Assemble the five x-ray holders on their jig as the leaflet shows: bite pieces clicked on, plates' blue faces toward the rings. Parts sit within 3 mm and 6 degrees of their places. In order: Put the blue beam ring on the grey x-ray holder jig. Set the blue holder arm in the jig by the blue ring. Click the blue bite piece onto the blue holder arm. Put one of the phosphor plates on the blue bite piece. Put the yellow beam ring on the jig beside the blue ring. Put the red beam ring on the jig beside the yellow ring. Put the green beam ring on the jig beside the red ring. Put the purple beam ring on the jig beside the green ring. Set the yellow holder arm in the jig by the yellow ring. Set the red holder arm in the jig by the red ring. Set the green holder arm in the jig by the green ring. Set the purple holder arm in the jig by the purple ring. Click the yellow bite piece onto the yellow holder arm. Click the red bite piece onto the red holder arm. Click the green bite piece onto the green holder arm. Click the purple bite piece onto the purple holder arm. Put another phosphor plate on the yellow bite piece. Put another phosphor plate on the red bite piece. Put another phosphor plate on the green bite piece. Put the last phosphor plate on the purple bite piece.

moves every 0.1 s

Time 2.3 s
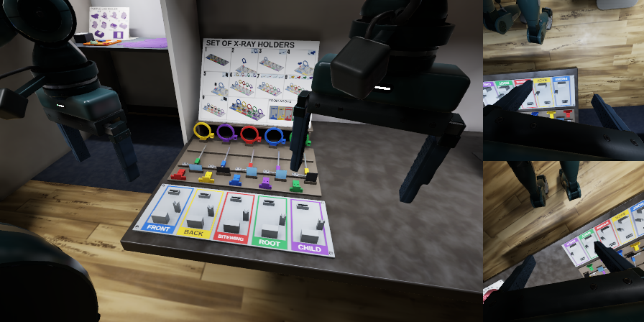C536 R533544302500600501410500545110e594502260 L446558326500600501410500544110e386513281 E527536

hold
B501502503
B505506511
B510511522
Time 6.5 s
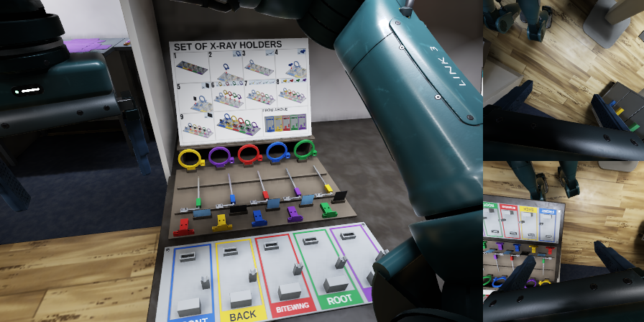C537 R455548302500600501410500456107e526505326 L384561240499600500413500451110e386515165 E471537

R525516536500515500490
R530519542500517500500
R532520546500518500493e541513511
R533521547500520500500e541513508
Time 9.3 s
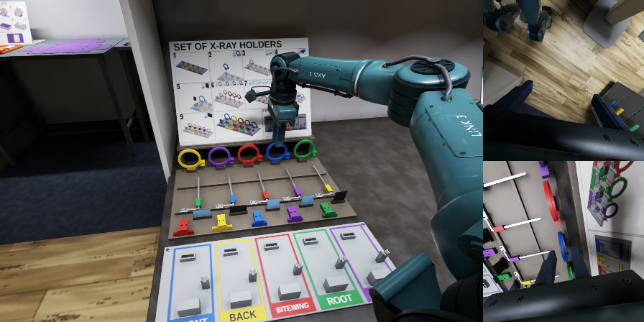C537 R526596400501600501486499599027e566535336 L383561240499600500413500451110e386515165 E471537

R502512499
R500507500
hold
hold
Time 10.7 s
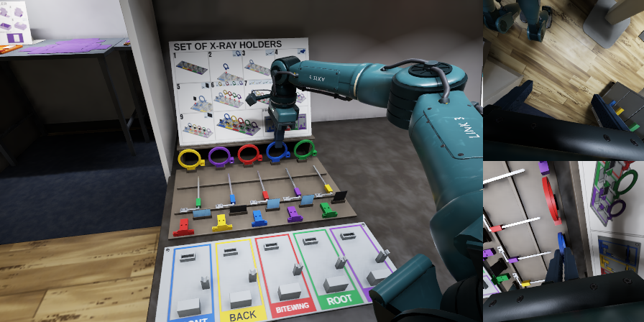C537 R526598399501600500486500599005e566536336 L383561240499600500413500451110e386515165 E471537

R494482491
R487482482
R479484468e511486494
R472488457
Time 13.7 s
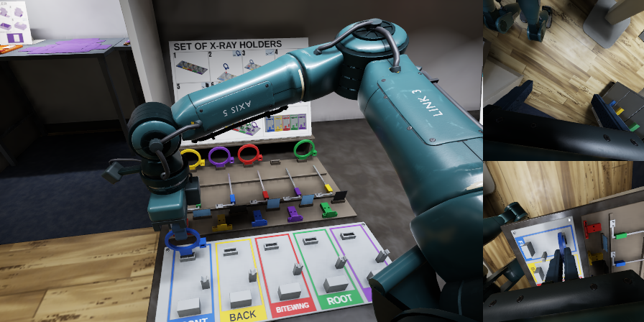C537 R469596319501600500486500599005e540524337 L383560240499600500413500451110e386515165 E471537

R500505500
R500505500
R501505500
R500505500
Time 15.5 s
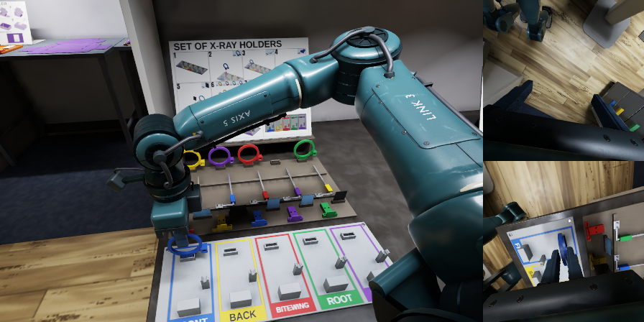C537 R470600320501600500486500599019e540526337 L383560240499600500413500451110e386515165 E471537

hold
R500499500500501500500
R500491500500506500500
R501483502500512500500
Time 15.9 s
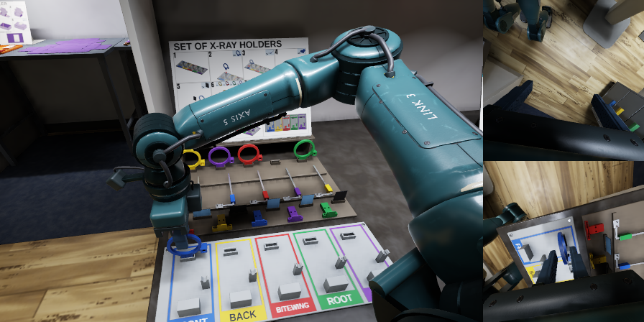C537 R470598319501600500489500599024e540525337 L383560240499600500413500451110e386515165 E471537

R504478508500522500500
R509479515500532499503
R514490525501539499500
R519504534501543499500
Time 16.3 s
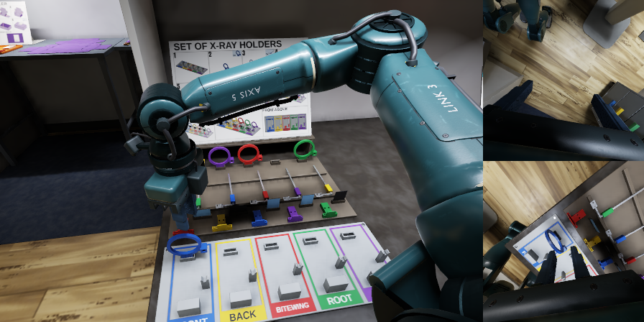C537 R473591326501600500531499595027e546521336 L383560240499600500413500451110e386515165 E471537

R522513540500546500500e524503500
R523517542500547500500
R524520542501544500500
R524523541501541499503
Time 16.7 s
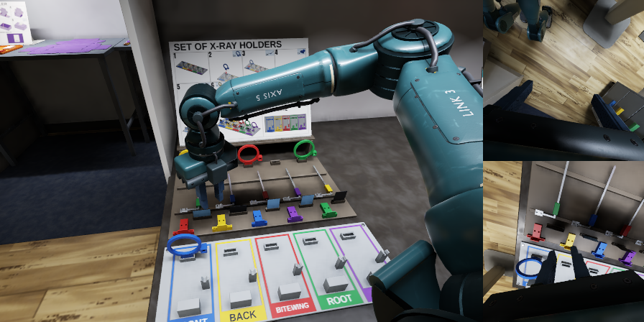C537 R483598343501600500584499555027e555524336 L383561240499600500413500451110e386516165 E471537

R522525538501534500500
R518525532500525500500
R514520524500516500500
R509514516501510500500
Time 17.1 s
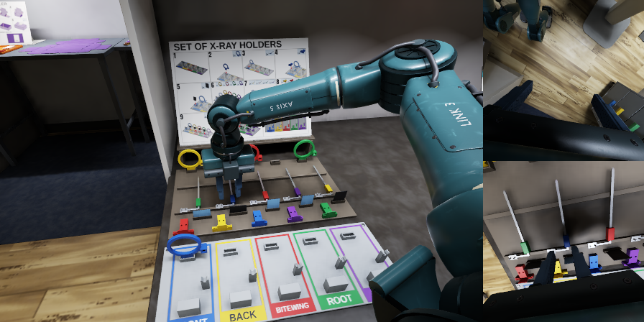C537 R491608357501600500598499519030e560530337 L383561240499600500413500451110e386516165 E471537

R504507508
R501503503
hold
hold
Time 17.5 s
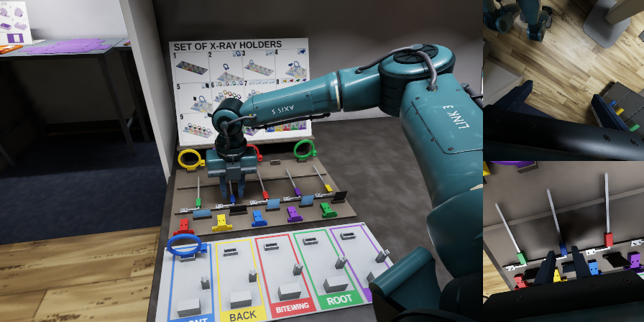C537 R492610359501600501599499515030e560531337 L383561240499600500413500451110e386516165 E471537

R500504500
R500509500
R500512500
R500510500
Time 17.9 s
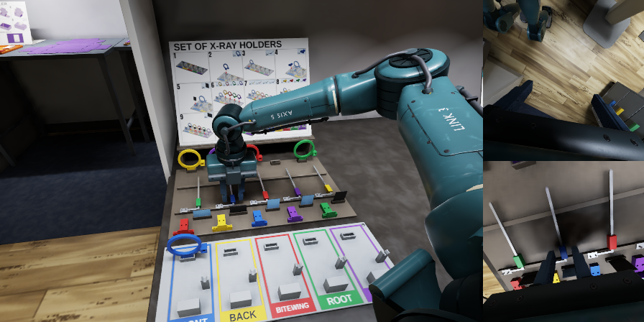C537 R492613359501600501599499515030e560532337 L383561240499600500413500451110e386516165 E471537

R500505500
hold
hold
R500500500500500500470
hold
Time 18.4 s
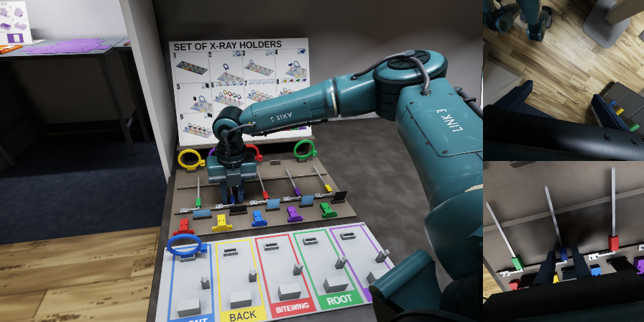C537 R492614359501600501599499515025e559533338 L383561240499600500413500451110e386515165 E471537

hold
hold
hold
hold
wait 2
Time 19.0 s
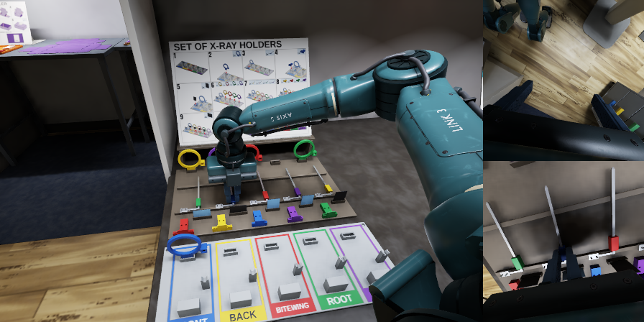C537 R492614359501600501599499515011e559533338 L383561240499600500413500451110e386515165 E471537

R500492499
R500483496
R502472488e508483495
R503466479
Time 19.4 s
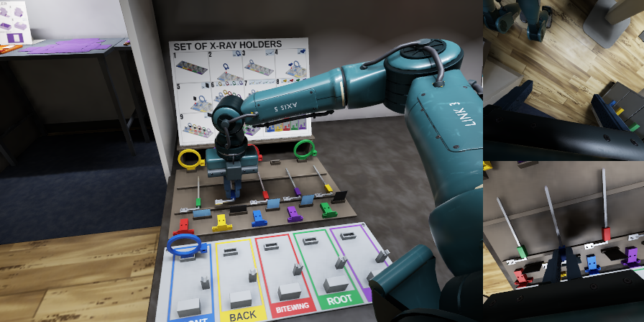C537 R493605355500600501599499515011e561529336 L383561240499600500413500451110e386516165 E471537

R501468469
R498474460
R495485451
R492494445
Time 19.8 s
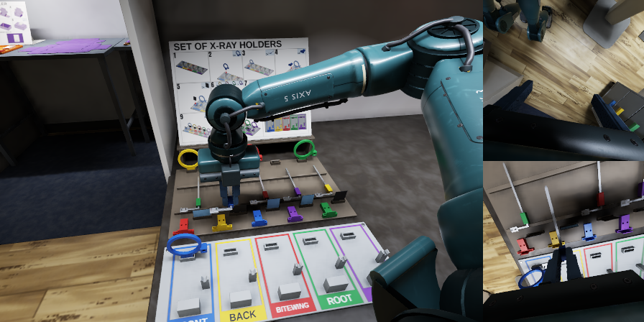C537 R491596337500600501599499515011e564523334 L383560240499600500413500451110e386515165 E471537

R491498442499500499500
R491499442e479488500
R491500443e474487500
R491500443e470488500
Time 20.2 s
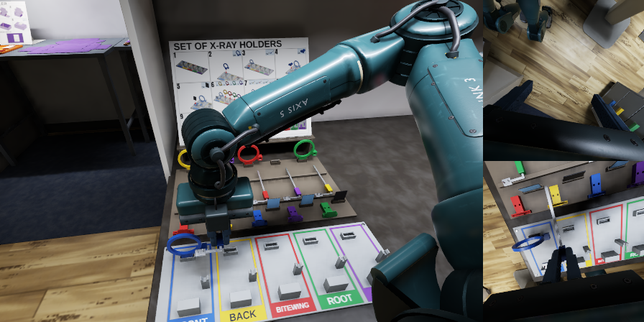C537 R487596313501600501599499515011e556518334 L383560240499600500413500451110e386515165 E471537

R491501444
R492504448
R493511459
R495519471499500500500
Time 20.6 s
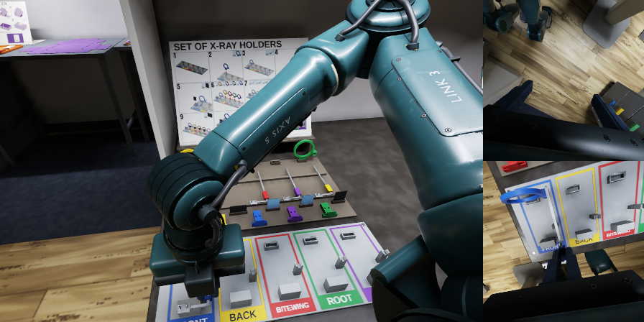C537 R483599293501600501599499515011e541515334 L383561240499600500413500451110e386515165 E471537

R497521484
R499517493
R500510498
R500503500500500500500
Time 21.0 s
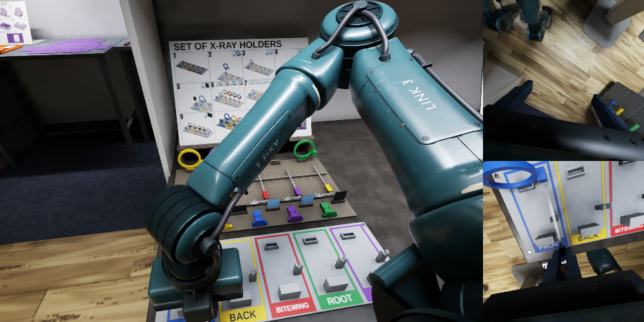C537 R483605290501600501599499515011e534519334 L383561240499600500413500451110e386515165 E471537

hold
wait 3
R498501500500500501500
R497503500499500503500
R498504500
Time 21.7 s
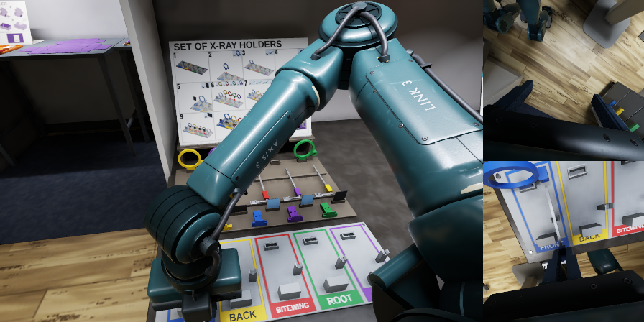C537 R482606290499600500599501515011e534519335 L383561240499600500413500451110e386515165 E471537

R499505501
R499505501
R500505501
R500505502
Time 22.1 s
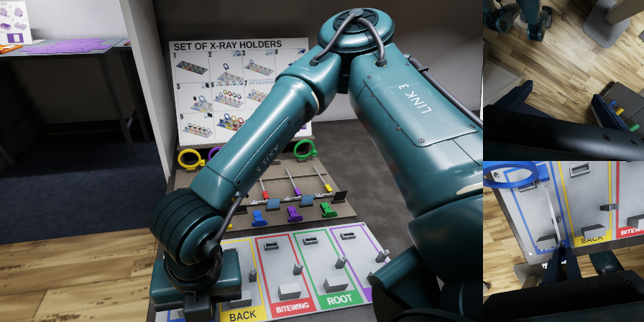C537 R482608291498600500599502515011e534521335 L383561240499600500413500451110e386515165 E471537

R500504503
R499502504
R499501505
R499500505
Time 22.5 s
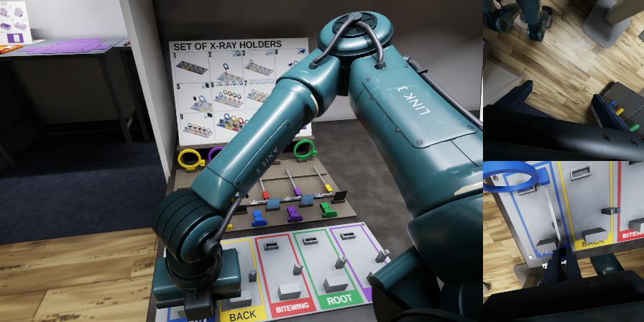C537 R482609292498600500599502515011e535522336 L383561240499600500413500451110e386515165 E471537

R499500505e502497499
R499500505
R499500505
R499500506
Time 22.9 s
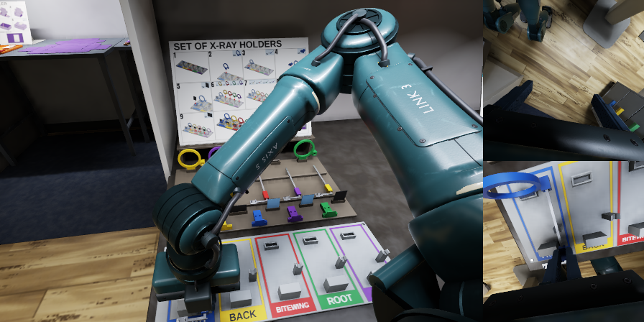C537 R482609294498600500599502515011e536521335 L383560240499600500413500451110e386515165 E471537

R499500506
R499500505
R499500505
R498500505
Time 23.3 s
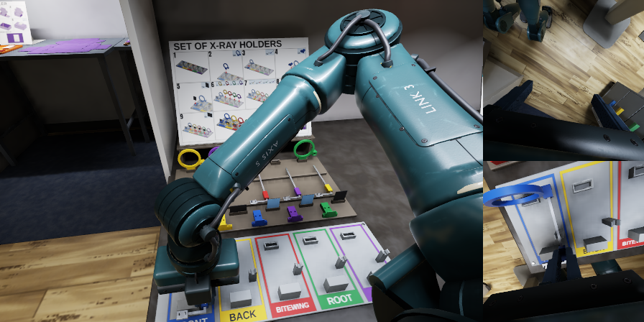C537 R481609297498600500599502515011e537521336 L383560240499600500413500451110e386515165 E471537

R498500506
R498500506
R498501506501499500500
R498501505501499499500
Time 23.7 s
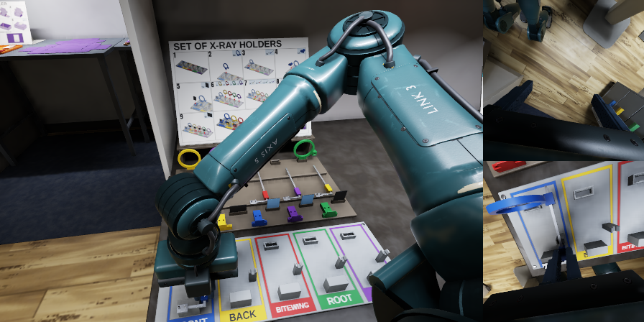C537 R481609299499600500599501515011e538521336 L383560240499600500413500451110e386515165 E471537

R498501505501500499500
hold
R499501502
hold
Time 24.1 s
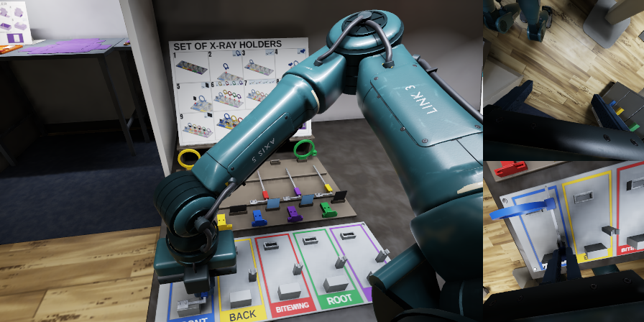C537 R481609300500600501599500515011e538521336 L383560240499600500413500451110e386515165 E471537

hold
R500500500
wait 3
R500500500500500500513
hold
hold
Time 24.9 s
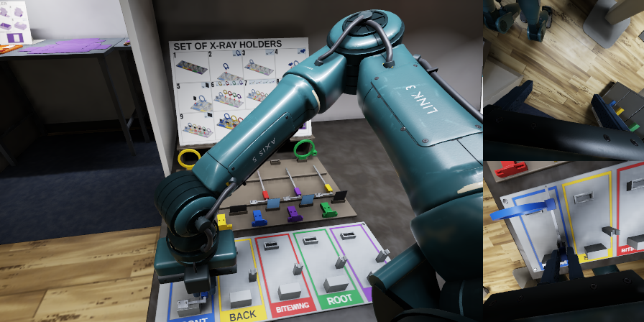C537 R481609300500600501599500515020e538521336 L383560240499600500413500451110e386515165 E471537

hold
hold
R500495501
R501489503
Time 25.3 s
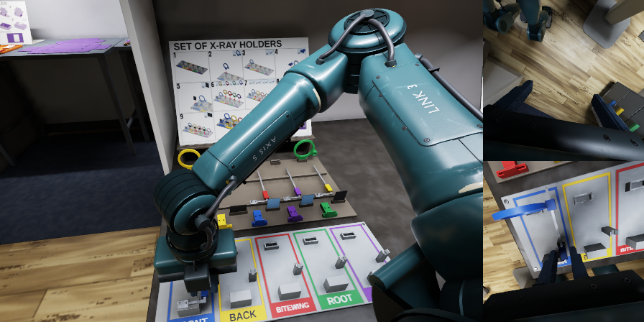C537 R481608301500600501599500515024e538521336 L383560240499600500413500451110e386515165 E471537

R505486509
R510488516500500499504
R516494527
R521499536500500500506
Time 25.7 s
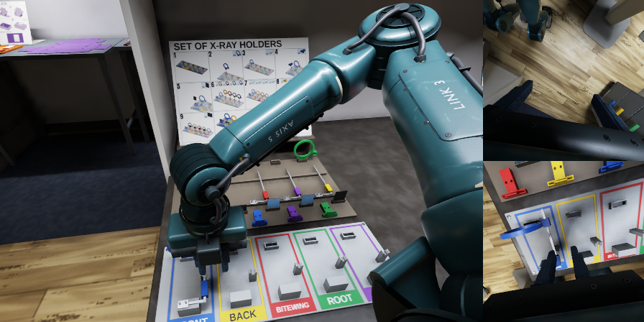C537 R486604309501600501599499515030e548519336 L383560240499600500413500451110e386515165 E471537

R525503543
R527505547500500500503e543507495
R528506549
R528506548501500500500
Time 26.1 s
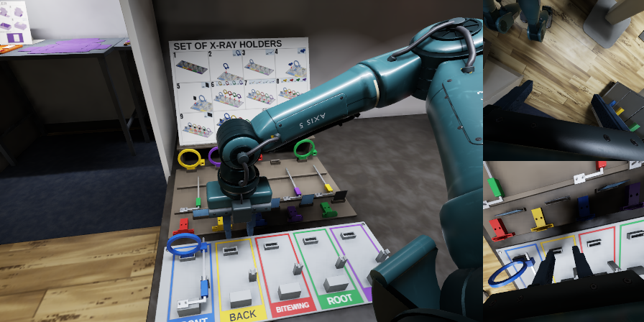C537 R498605329501600500599499515033e566523334 L383560240499600500413500451110e386515165 E471537

R526507543
R522509538e525516495
R516510529e517516497
R511509518500500500503
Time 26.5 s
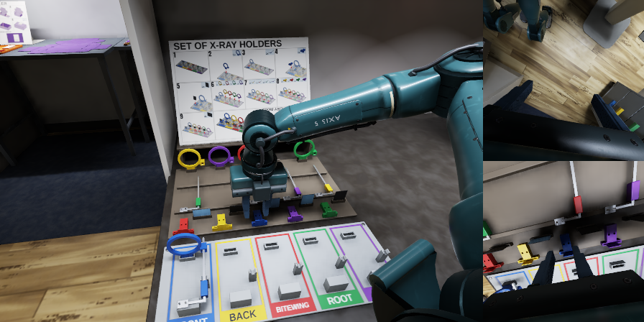C537 R507609343501600501599499515033e576529332 L383560240499600500413500451110e386515165 E471537

R505505509
R501502504501500500500
hold
hold
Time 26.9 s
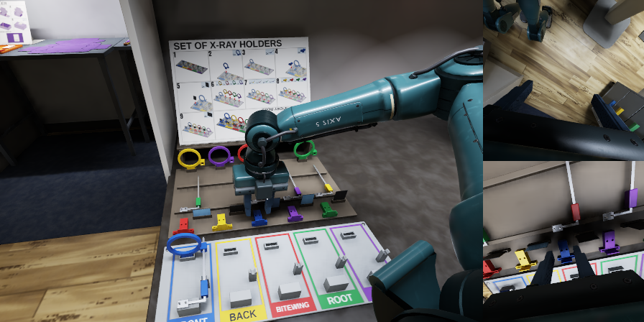C537 R508610345501600501599499515036e577530331 L383560240499600500413500451110e386515165 E471537

hold
hold
R501505499
R501511499500501500500
R501514500
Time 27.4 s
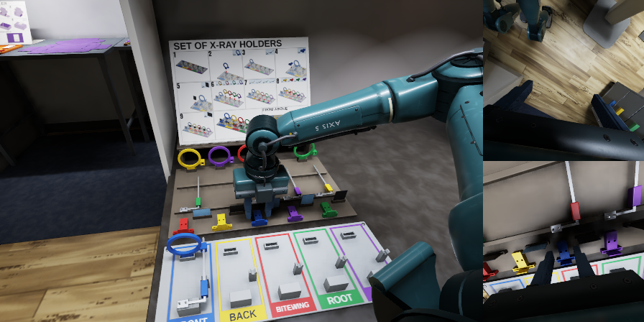C537 R508613345501600501599499514036e577531332 L383560240499600500413500451110e386515165 E471537

R500512500
R500507500
hold
hold
R500500500500500500464
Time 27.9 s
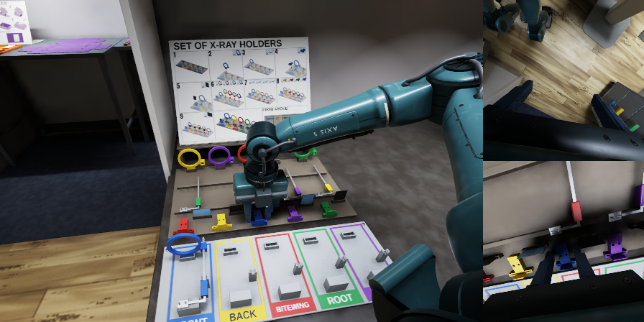C537 R508615345501600501599499514036e576533332 L383560240499600500413500451110e386515165 E471537

hold
hold
hold
hold
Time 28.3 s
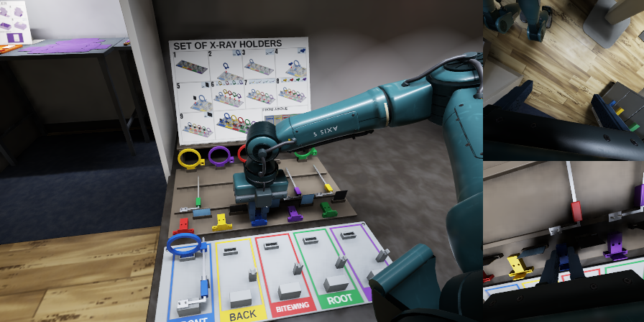C537 R508615345501600501599499514017e576533332 L383560240499600500413500451110e386515165 E471537

hold
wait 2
R498492497
R495485493
R489481484
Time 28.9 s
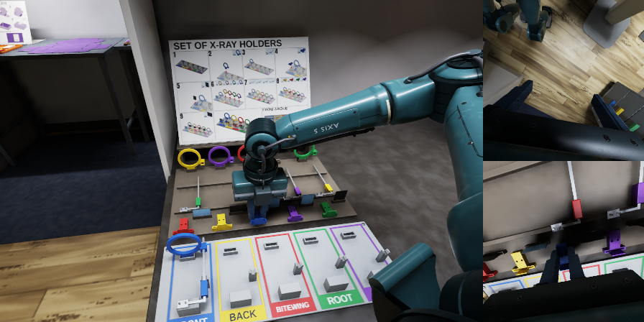C537 R507612344501600501599499514017e576531332 L383560240499600500413500451110e386515165 E471537

R482482473
R474485462
R469488455e467487509
R467490451e459486509
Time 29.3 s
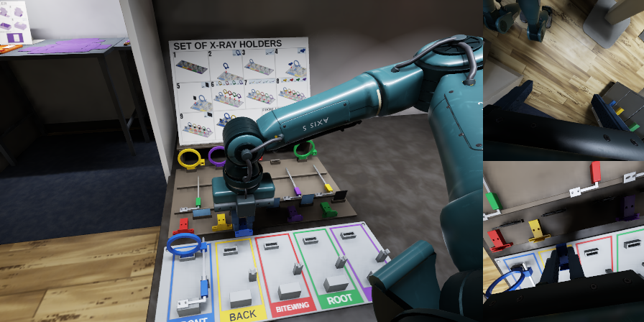C537 R497606329501600502599499514017e567527335 L383560240499600500413500451110e386515165 E471537

R466490450e454487507
R467491450499500500500e450489504
R467492452e447489500
R470497456
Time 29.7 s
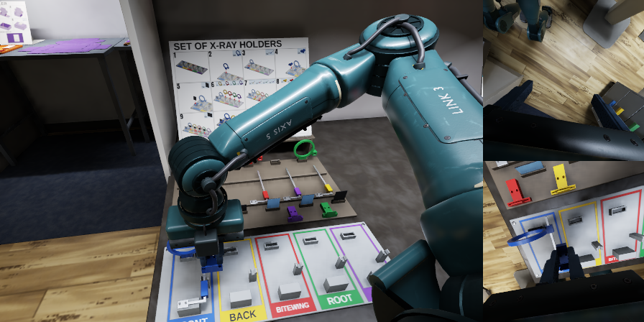C537 R482602308500600502599499514017e546522336 L383560240499600500413500451110e386515165 E471537

R473501461
R480504472
R487506482
R494505491
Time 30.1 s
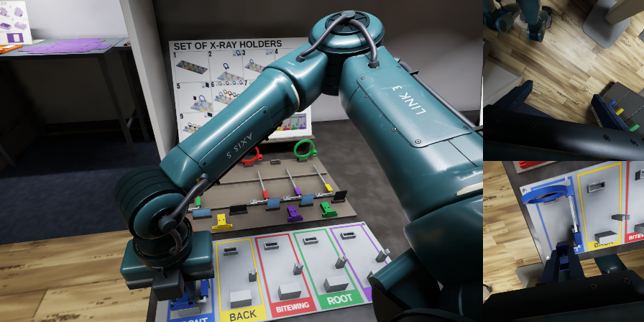C537 R473603295500600501599500514017e530521335 L383560240499600500413500451110e386515165 E471537

hold
hold
hold
R500500500500499499500
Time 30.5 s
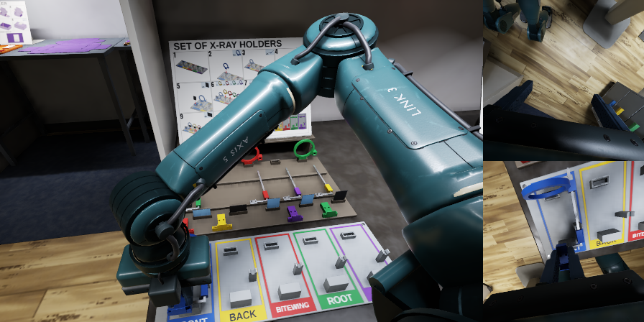C537 R472604294500600501599500514017e529522335 L383560240499600500413500451110e386515165 E471537

R500502499
R500504499
R501505499
R501505500
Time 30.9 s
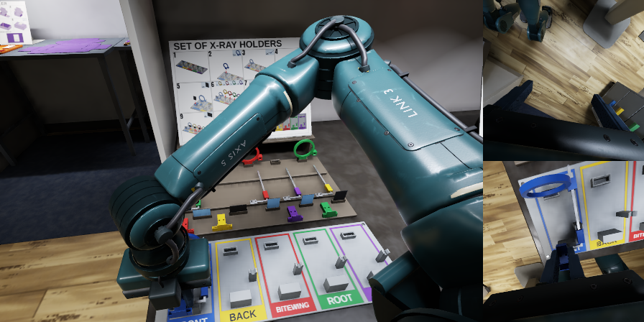C537 R473606294501600501599499515017e528522335 L383560240499600500413500451110e386515165 E471537

R500506500
R500506500
R500506500
R500505500
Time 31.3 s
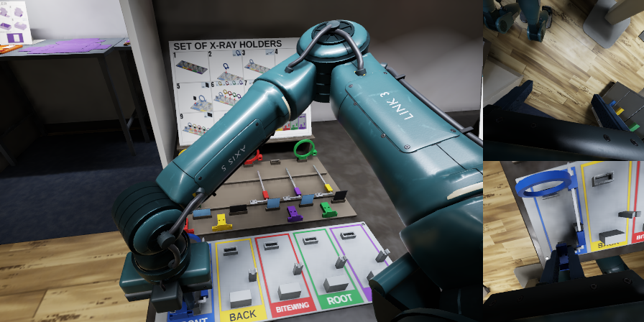C537 R473607294501600501599499515017e528524335 L383560240499600500413500451110e386515165 E471537

R500507500
R500508500500500500500
R500509500
hold
R500505500
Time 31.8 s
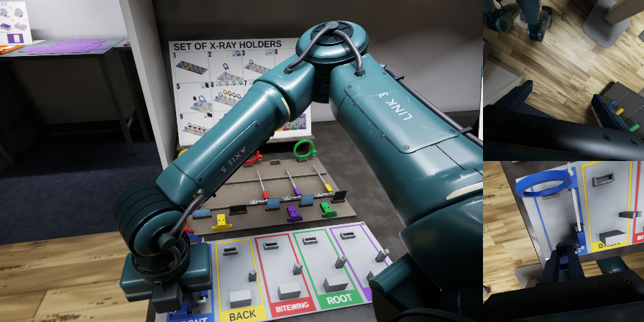C537 R472608294500600502599499515017e528524335 L383560240499600500413500451110e386515165 E471537

R500503500
R500502500
R500501500
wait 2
R500501500500500500513
hold
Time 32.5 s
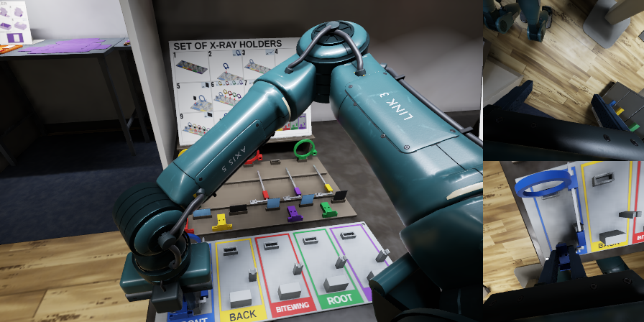C537 R473608294500600501599499515025e528524335 L383560240499600500413500451110e386515165 E471537

hold
hold
R500497500
R501490501
